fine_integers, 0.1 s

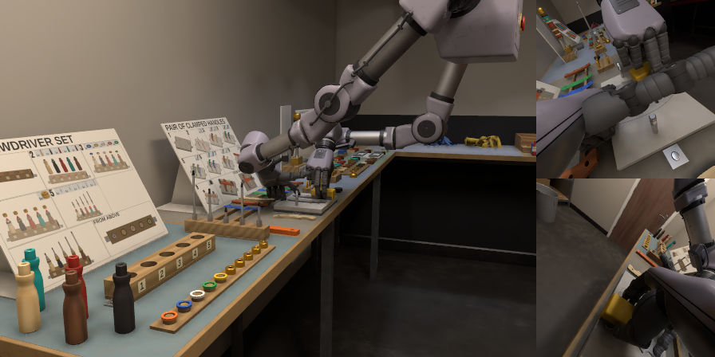R 421 -68 894, 0 1 -100, -14 99 1, 34, tips 13 20 124, 22 69 125, 5 69 124, -12 43 56, -28 40 51. L 506 32 856, -27 6 -96, -14 98 10, 78, tips 122 -1 32, 31 -148 91, 5 -40 64, -11 -38 59, -27 -36 55. Base. Camera -133 1267 1196, 49 -86 -18, -87 -49 0
42137,-6792,89371,-2130,31316,97,3360,1310,2006,12399,2241,6859,12527,500,6872,12445,-1179,4299,5563,-2772,4006,5094,50587,3152,85615,2253,-28662,-1166,7824,12203,-91,3193,3095,-14815,9054,500,-4016,6378,-1124,-3775,5895,-2672,-3564,5474,0,0,0

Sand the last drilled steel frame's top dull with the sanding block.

43200,-6656,88671,-2116,31352,18,1868,1908,6074,10918,2058,4939,11927,500,5059,11740,-1168,4303,5557,-2751,4014,5087,50227,3537,85015,2234,-28589,-1744,6319,12227,-107,3218,2999,-13747,10325,500,-3991,6445,-1085,-3707,5865,-2695,-3479,5525,4,-5,0
